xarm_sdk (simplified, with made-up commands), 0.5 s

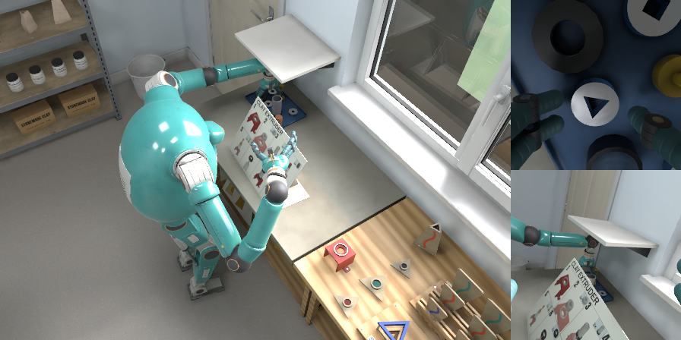R 306 -237 445, 37 93 -7, 89 -34 29, 126, tips 0 -75 146, 12 74 147, -12 74 147. L 560 363 46, 1 1 -100, 98 -18 1, 52, tips 0 35 146, 12 -34 146, -12 -34 146. Base. Camera -194 -1240 1665, 25 58 -78, 92 -38 1
right.set_servo_cartesian([305.9, -237.4, 445.4, 104.0, -72.3, 144.7])
right.set_gripper_position(850)
right.move_thumb(0.0, -74.9, 145.6)
right.move_index(11.5, 73.6, 146.7)
right.move_middle(-11.5, 73.6, 146.7)
left.set_servo_cartesian([559.9, 363.1, 45.9, 179.3, -0.9, 79.6])
left.set_gripper_position(350)
left.move_thumb(0.0, 35.0, 145.6)
left.move_index(11.5, -34.0, 146.4)
left.move_middle(-11.5, -34.0, 146.4)
base.move(0.0, 0.0, 0.0)

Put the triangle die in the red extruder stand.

right.set_servo_cartesian([305.8, -237.8, 445.4, 103.9, -72.4, 144.8])
left.set_servo_cartesian([560.5, 363.5, 24.8, 179.2, -0.9, 79.7])
left.set_gripper_position(271)
left.move_thumb(0.0, 26.5, 144.5)
left.move_index(11.5, -26.9, 145.5)
left.move_middle(-11.5, -26.9, 145.5)
base.move(-0.2, 0.2, 0.0)
